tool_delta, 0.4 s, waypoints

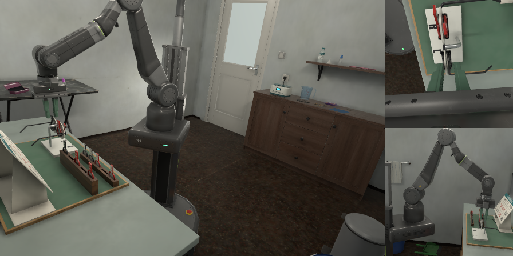R -517 346 906, 1 100 0, -68 1 -73, 18. Camera 1311, 4 35 94, 99 -12 0

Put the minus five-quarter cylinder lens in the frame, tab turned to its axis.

R500500491500500500500
